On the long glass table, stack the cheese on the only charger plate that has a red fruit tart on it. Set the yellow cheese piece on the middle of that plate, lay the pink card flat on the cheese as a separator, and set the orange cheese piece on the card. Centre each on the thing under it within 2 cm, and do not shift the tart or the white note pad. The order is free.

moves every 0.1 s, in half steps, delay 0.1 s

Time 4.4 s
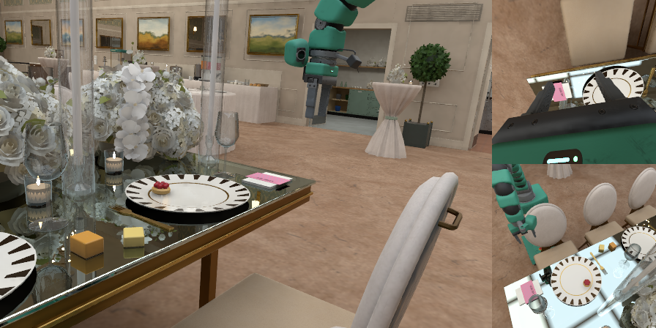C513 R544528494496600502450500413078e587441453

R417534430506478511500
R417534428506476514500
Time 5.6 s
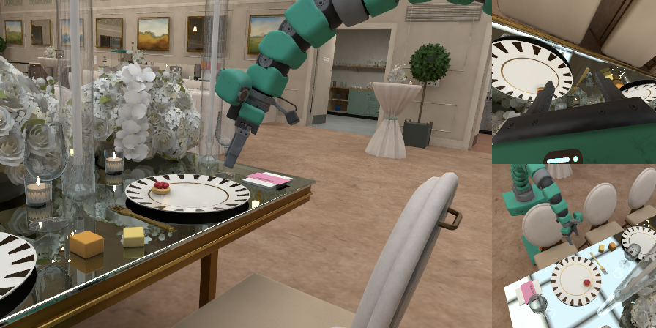C513 R491552449463593498504500400078e562457430

R414536428499476516500
R414536428500478514500
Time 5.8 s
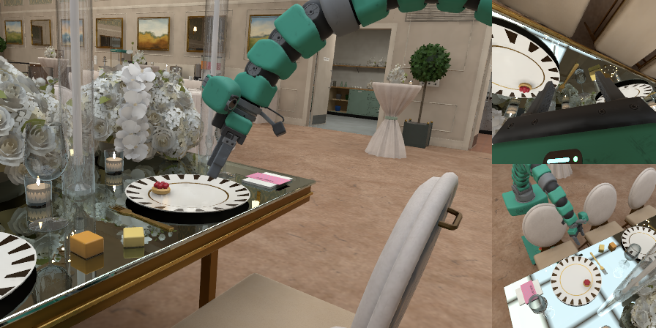C513 R481556441459591494513500401078e557462428

R418536429499482513500
R418538429497486511500
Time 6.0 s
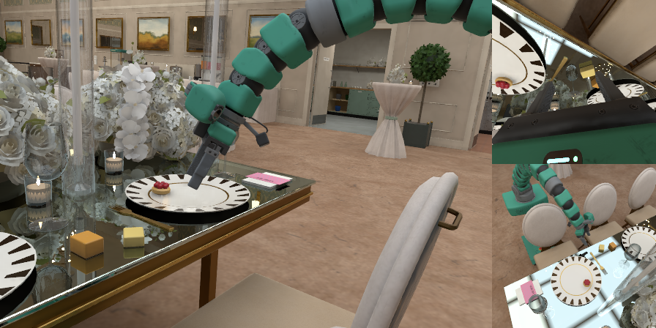C513 R473560434456589491519500402078e551468424

R422534439499490510500
R437532447
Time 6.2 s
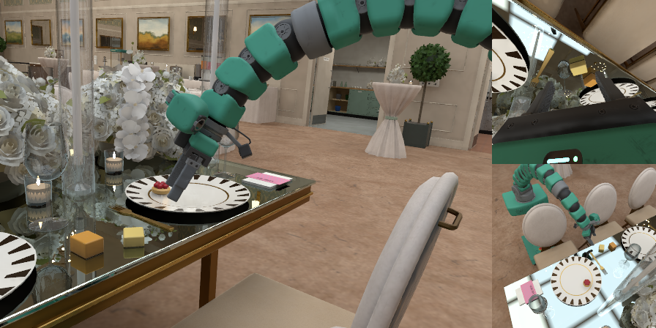C513 R464564427454588489523499403078e545474420

R449524463
R465520476
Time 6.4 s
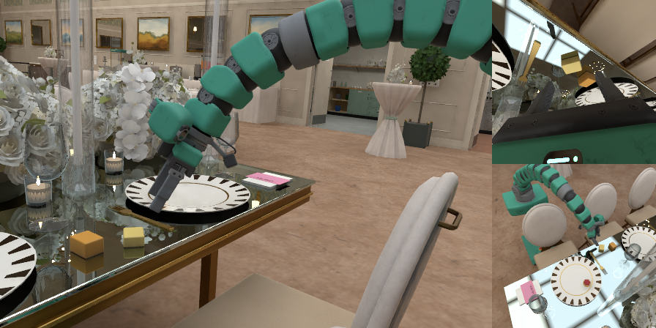C513 R459567423454588489524500403078e541479417

R477510489
hold
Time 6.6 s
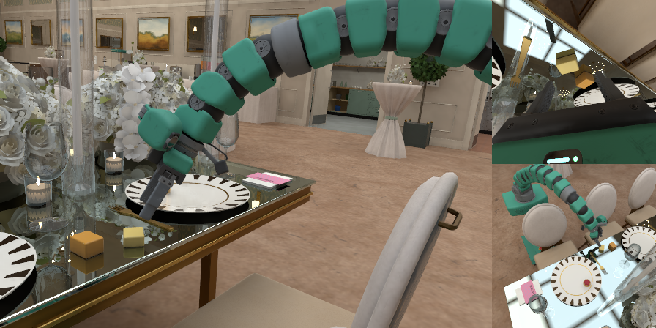C513 R456569421454588489524500403078e539482416

hold
R501498499
